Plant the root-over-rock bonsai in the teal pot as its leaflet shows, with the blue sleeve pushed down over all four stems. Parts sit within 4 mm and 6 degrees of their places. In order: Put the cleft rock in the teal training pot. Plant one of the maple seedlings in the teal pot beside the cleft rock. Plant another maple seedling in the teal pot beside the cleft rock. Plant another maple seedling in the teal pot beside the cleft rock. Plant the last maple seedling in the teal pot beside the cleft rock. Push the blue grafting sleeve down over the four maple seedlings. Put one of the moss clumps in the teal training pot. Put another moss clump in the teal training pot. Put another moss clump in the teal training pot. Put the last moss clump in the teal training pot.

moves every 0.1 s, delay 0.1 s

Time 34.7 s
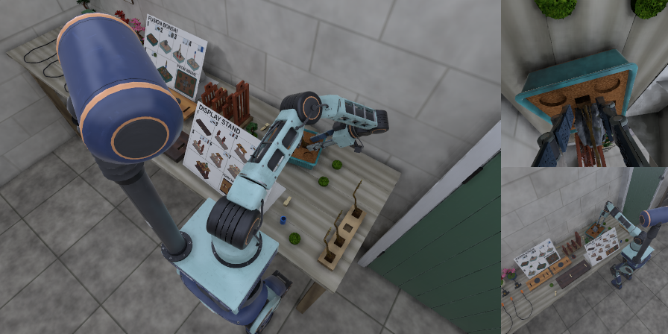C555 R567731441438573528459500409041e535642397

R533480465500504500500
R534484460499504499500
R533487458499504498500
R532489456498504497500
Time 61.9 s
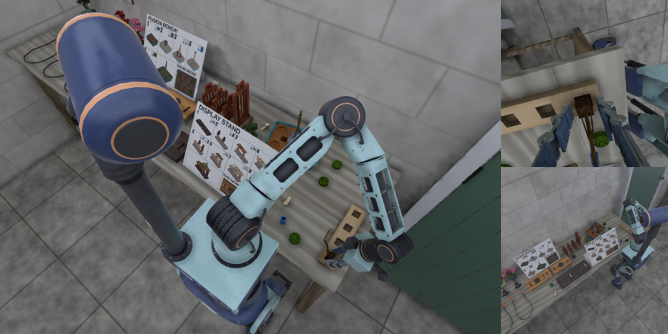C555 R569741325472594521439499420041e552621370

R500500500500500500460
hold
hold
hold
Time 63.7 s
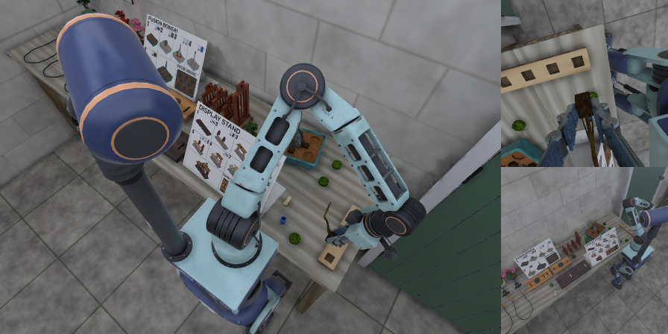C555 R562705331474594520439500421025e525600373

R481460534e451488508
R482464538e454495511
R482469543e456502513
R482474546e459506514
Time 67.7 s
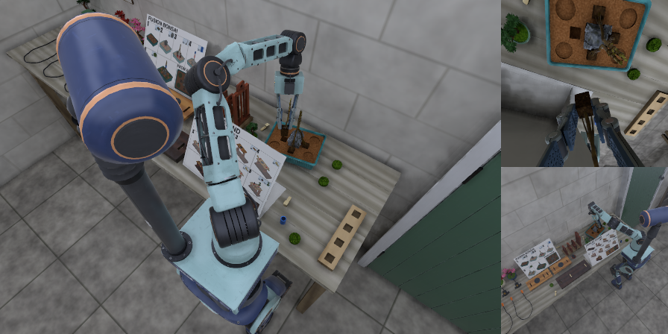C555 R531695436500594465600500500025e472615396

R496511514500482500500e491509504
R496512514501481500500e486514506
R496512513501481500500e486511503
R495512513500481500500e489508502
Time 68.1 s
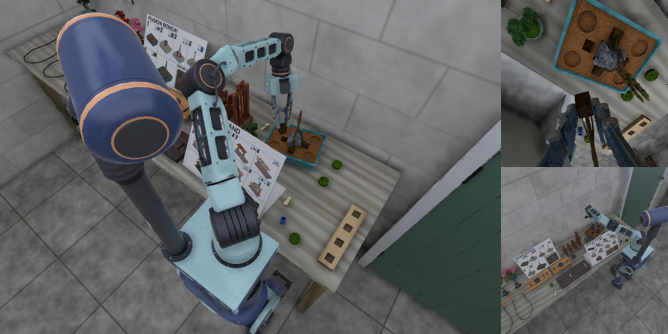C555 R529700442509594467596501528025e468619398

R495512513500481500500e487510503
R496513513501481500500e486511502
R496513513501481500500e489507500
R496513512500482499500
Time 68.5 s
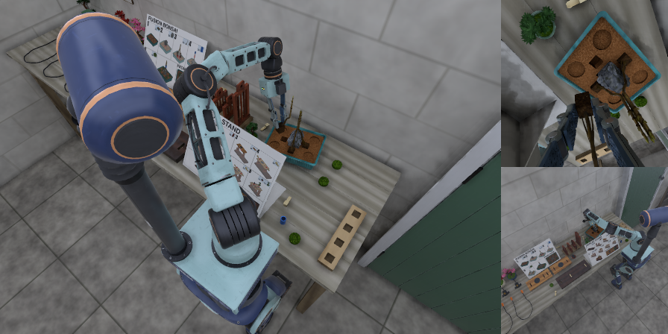C555 R527706448518594471583501555025e462623399

R496514512500481500500e488508500
R496515511501481500500e487509501
R497516511501481500500
R498518510500482500500
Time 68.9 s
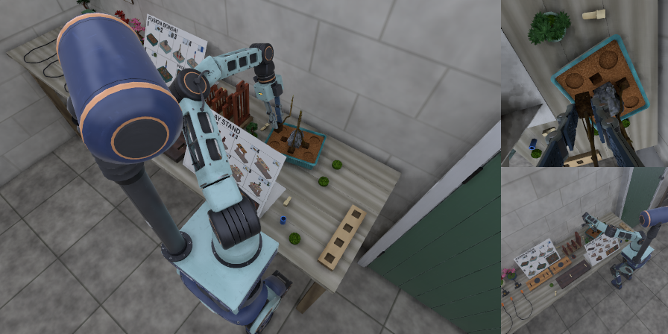C555 R526712453526594478564501576025e457626399

R501523509500483500500
R505527508501485500500
R510523502501491500500
R514515496
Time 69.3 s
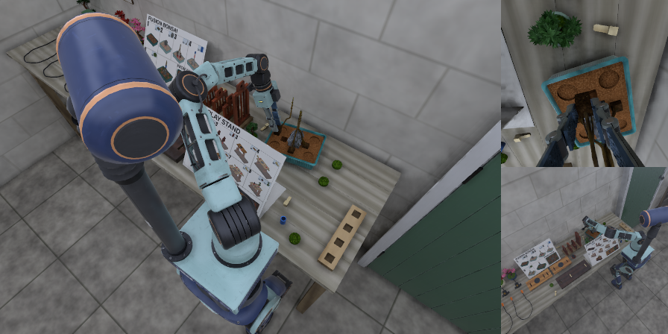C555 R526722457530594485543501590025e456629400

R510508496
hold
hold
R500499500
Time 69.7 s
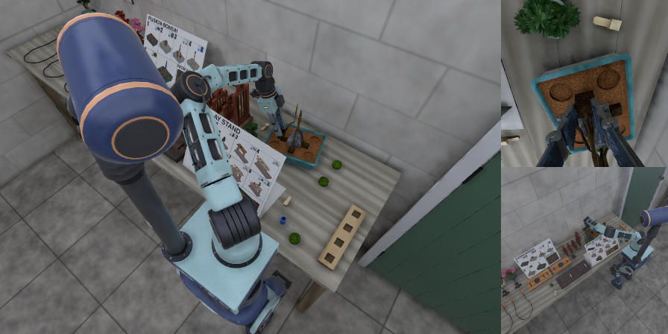C555 R530726456531594486541500591025e458629401

hold
R501500500
R503500500500499499500
R505500500
R506500501
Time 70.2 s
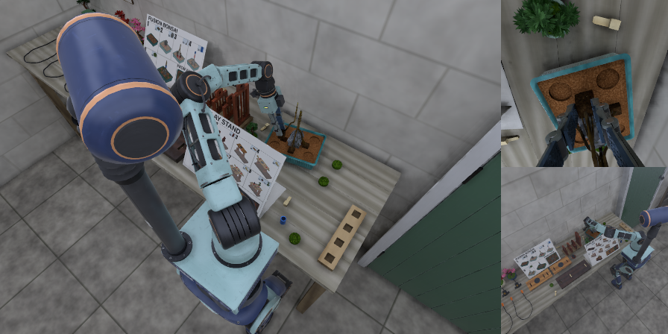C555 R530726456531594486540500592025e457629401

R506501501
R505502500
R503504500
R501505500
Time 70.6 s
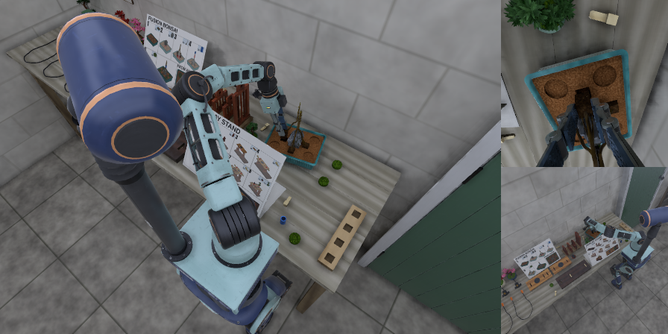C555 R533726456532594486540500592025e459630402

R501506500
R501506500
R500506500
R500505500
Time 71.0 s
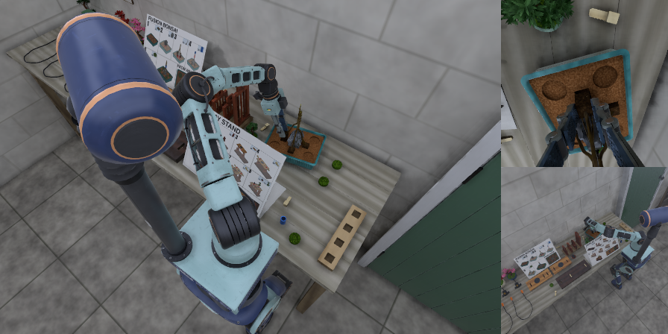C555 R534729456532594486540500592025e459631402

R500505500
R500506500
R500506500
R500505500
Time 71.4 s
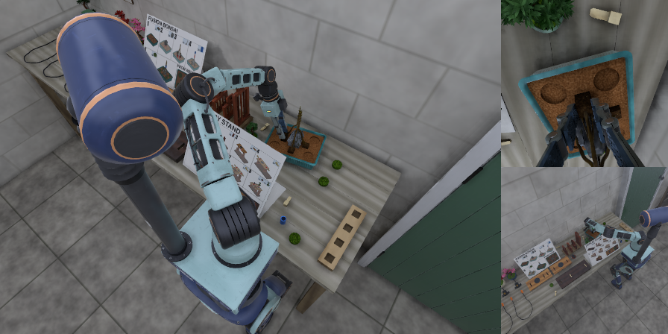C555 R533731456532594486540500592025e459632403

R500505500
R500506500
R500506500
R500505500
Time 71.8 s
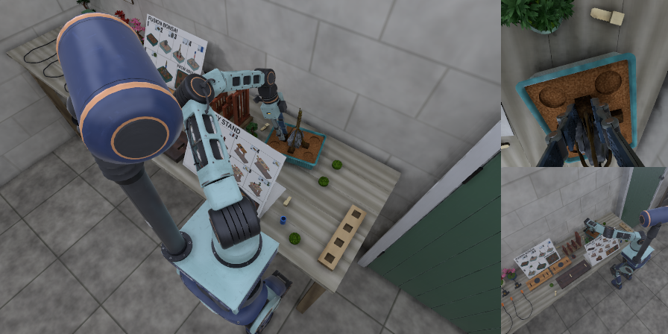C555 R533734457532594486540500592025e459634404

R500505500
R500505500
R500504500
hold
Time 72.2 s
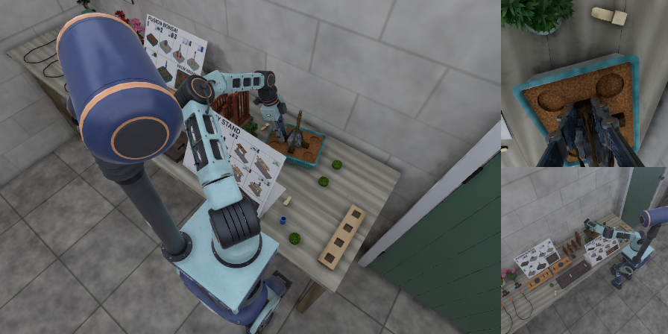C555 R533736456532594486540500592025e460635404

hold
R500501500500500500516
hold
hold
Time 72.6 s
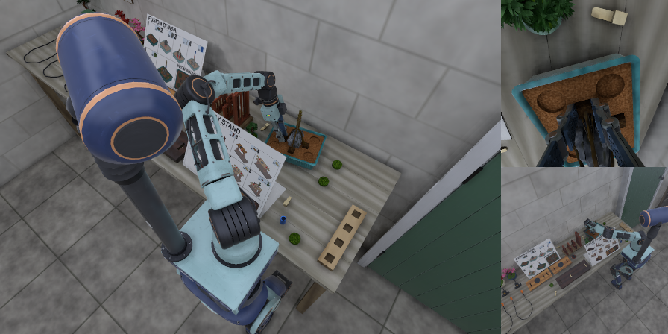C555 R533736457532594487540500592028e460635404

hold
hold
hold
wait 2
R496494501
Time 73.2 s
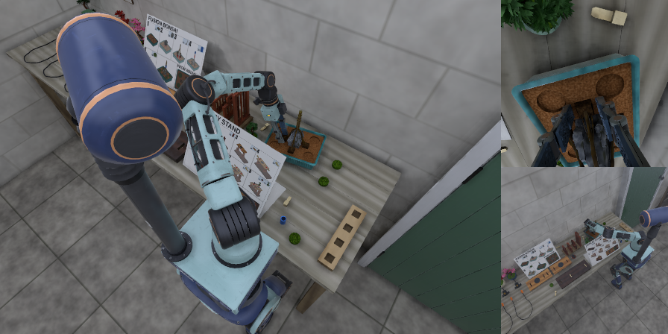C555 R533736457532594487540500592041e460635404

R491486503500500500503
R488477501502501502500
R488475496503503506500
R490476491504505510500
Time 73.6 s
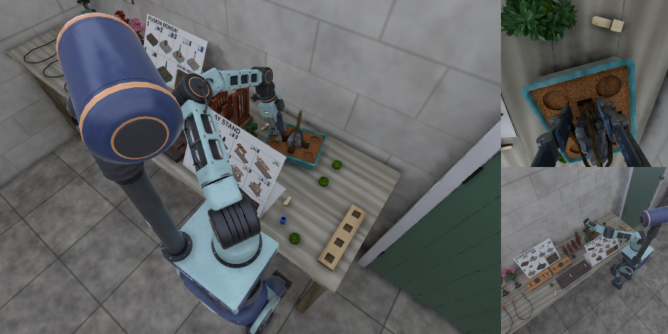C555 R530731457531594487540499592044e458631402

R493480487506507513500
R494484483507507514500
R496487480507507515500e518470485
R499490479507508515500e521472486
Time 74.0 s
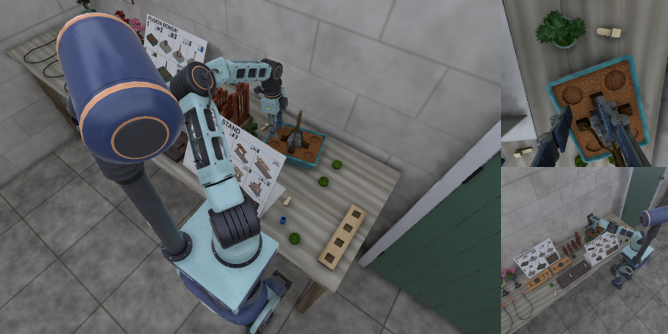C555 R526722452513599494548499588044e463617396

R501492479508508514500
R503495478509508514500
R505498477509508513500
R506500477509507513500
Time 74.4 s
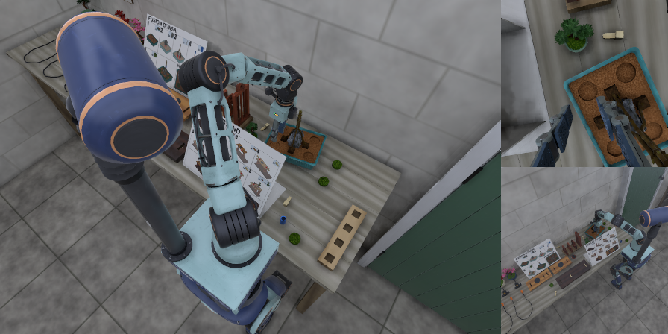C555 R526718442491599507559499581044e474605389

R506502478509507513500
R508504478510508513500
R509506479510508512500
R509506479511507512500
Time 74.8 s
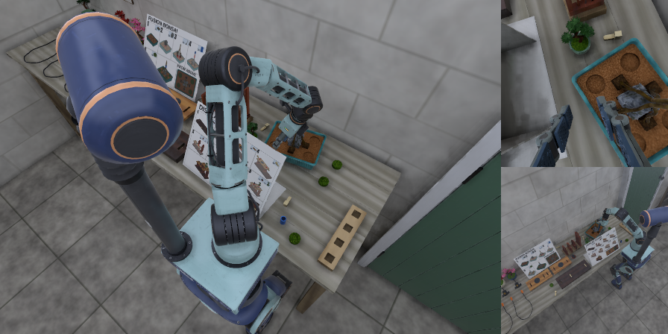C555 R529719432474594524568500574044e487598383

R509507480511507512500
R511508481511508511500e534509503
R511510481512508510500
R511511482512507510500
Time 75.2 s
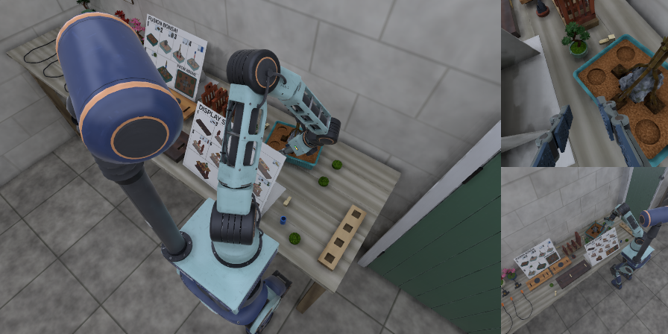C555 R533722424463582543576501565044e502599382

R512511482511506509500
R511510484508505506500
R509509486505503504500
R505506492
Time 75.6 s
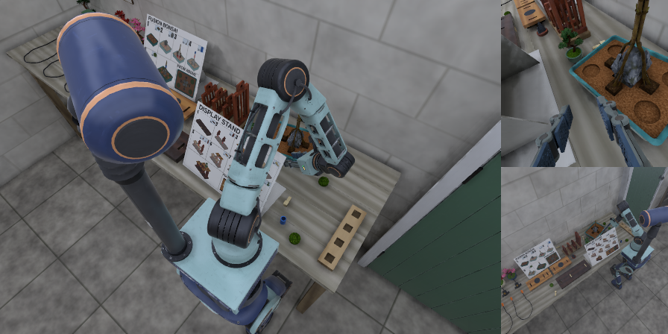C555 R538727416458569559582500558044e519606384

R502503497
R500500500500500500500
hold
hold
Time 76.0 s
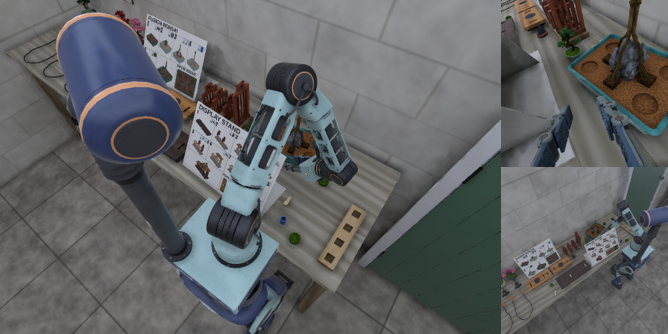C555 R539728414457567561582500557044e523608384

B496496500
B490490499
B483484499
B477478498
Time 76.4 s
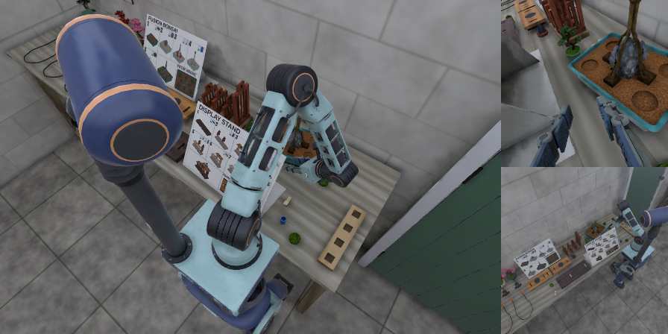C555 R540729411457567561582501557044e523608382

B472472498
B469469497
B467467497
B465466497
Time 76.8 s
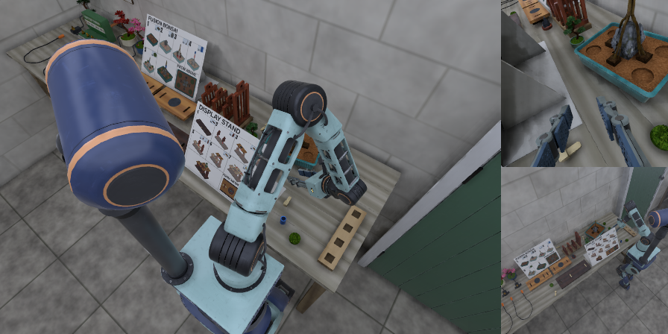C555 R543728395458567561582500557044e526608365

B466467498
B469469498
B473473498
B478478498
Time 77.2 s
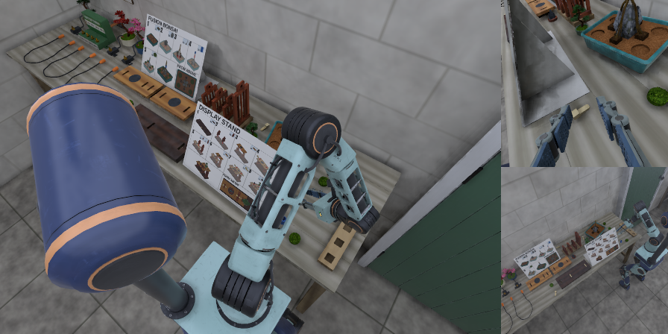C555 R547728374458567562583500556044e530608345

B483484499
B490491499
B496496499
B498494499
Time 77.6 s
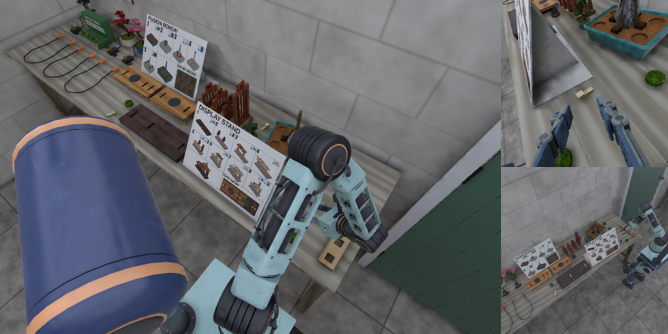C555 R549728363458567562583500556044e532608334

B496486498
B492478497
B490473496
B490473497
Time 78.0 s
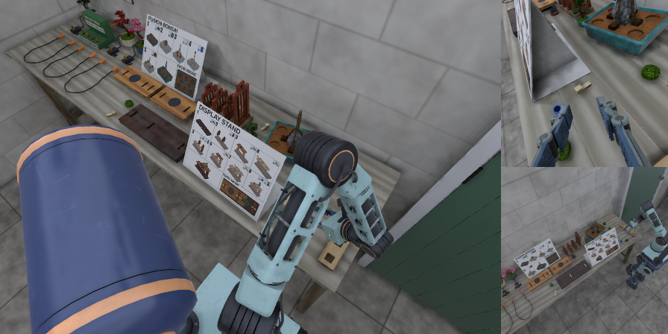C555 R552728358459567562583501555044e535608329

B491478497
B494485498
hold
hold
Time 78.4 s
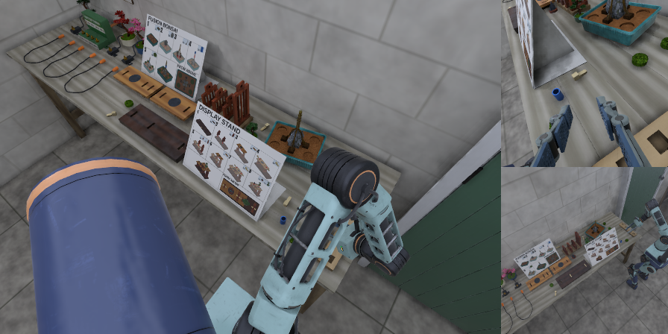C555 R559728349459567562584500554044e541608320

hold
hold
hold
hold
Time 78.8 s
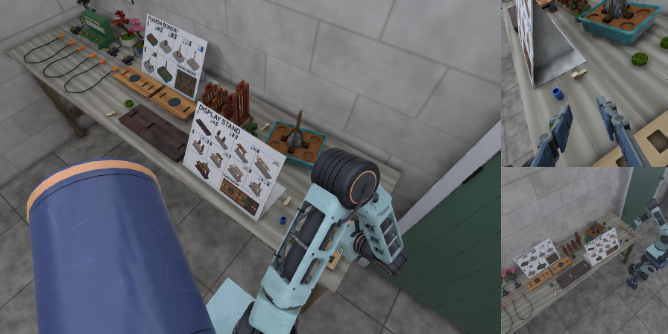C555 R559728349459567562584500554044e541608320

R491498504
R480495509
R465495514
R455500516
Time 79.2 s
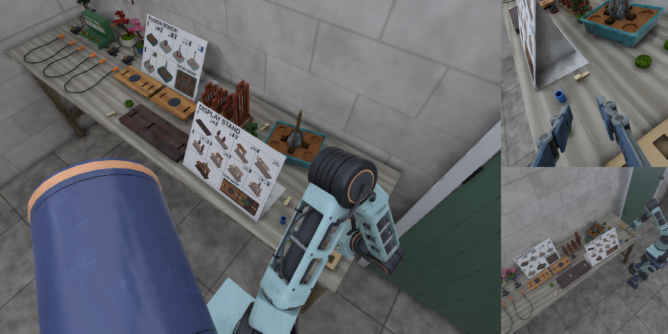C555 R555727351459567562584500554044e538606319

R454512513e478499509
R460523508e486511517
R474525505e495517518
R486521504e500516516
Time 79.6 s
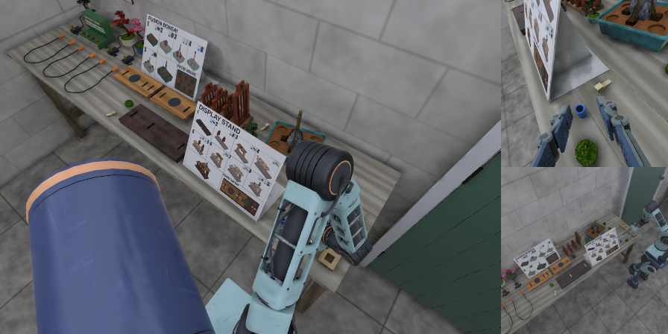C555 R536732357459567562584500554044e529605323

R495512503
hold
hold
hold
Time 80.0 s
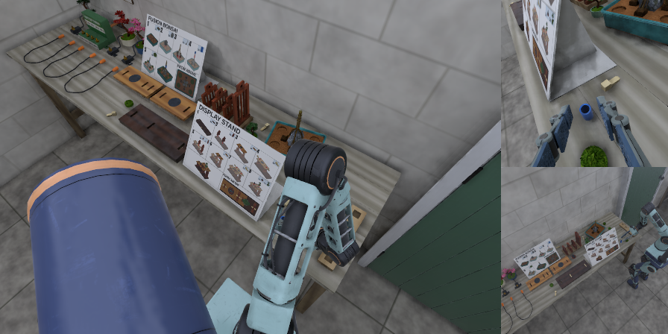C555 R532738358459567562584500554044e530610327

R498506501500500499500e489511512
R495513503e479522524
R493516506e479526525
R495516507e486523519
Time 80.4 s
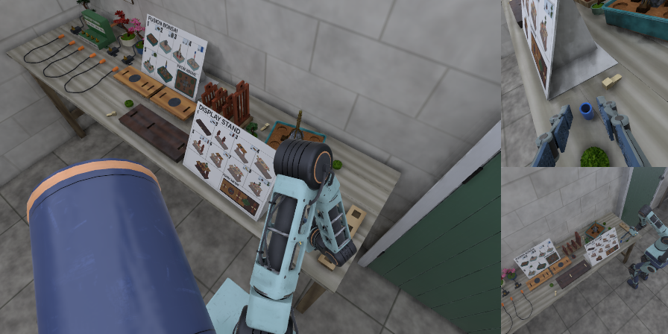C555 R531741359460567562584500555044e525615332

R496515506e491519514
R496512506e493515510
R498507503
hold
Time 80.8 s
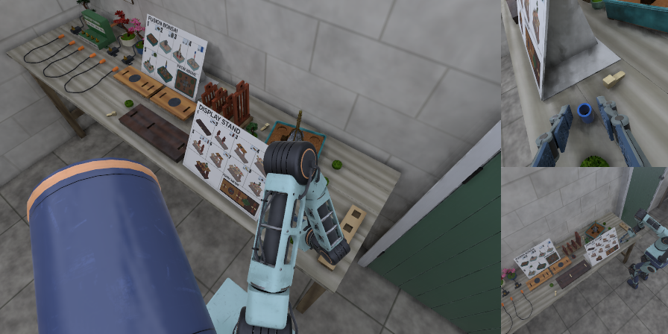C555 R529747361459567562584500555044e520623339

hold
R500499500501501500460
R500499500500500500460
R500500500500500500460
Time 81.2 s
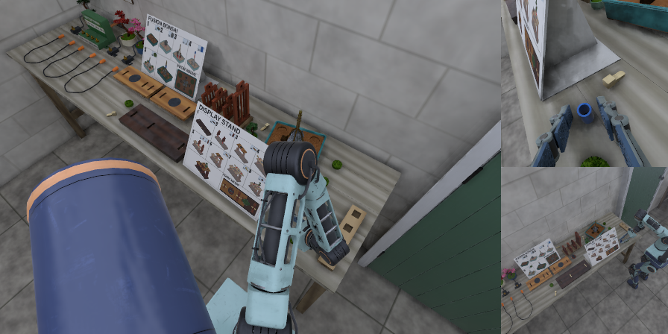C555 R529747361460567563584500554041e520624339

R500500500500500500464
hold
R500500500
hold
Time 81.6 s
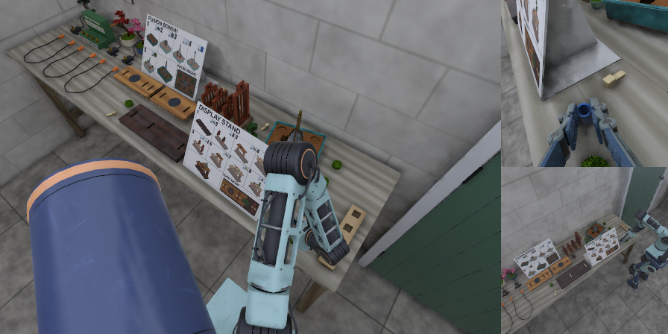C555 R529747361460567563584500554021e520624339

hold
R500491501
R501480502
R504469508500502500500
R508462516500504500500
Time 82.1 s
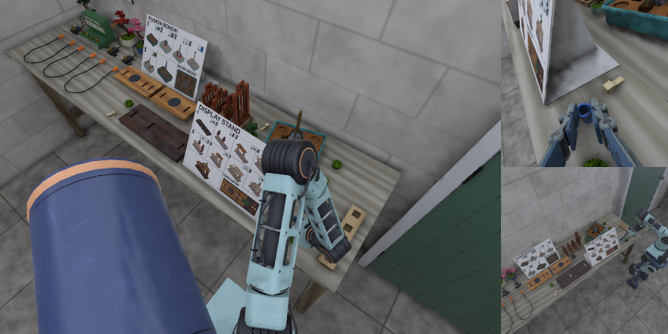C555 R530741362460567563584500554020e519619337

R512459525500506500500e482464474
R514460530500509500500e481468474
R514463534500511500500e483472475
R514464535501511500500e485476476
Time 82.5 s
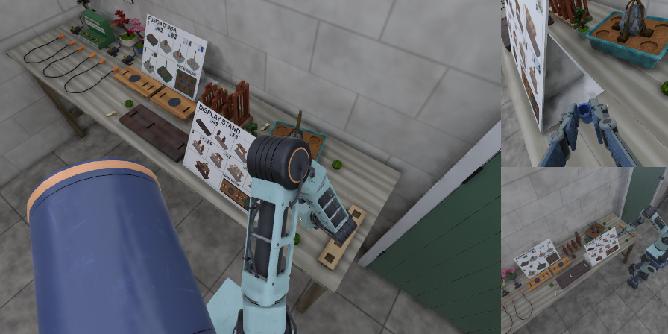C555 R535724373467567566590500544020e512604326

R513465538501512500500e485480478
R512467539501512500500e486484481
R511468540500511500500
R510469541500511500500
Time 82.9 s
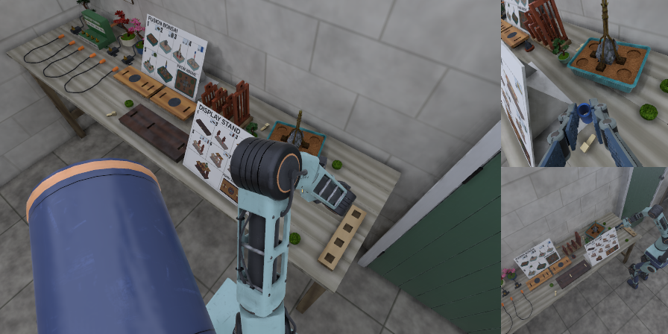C555 R541709390479567571596500528020e506595317

R509470542501512500500
R506472543501511500500
R505473544501511500500
R504473545500511500500e487503503
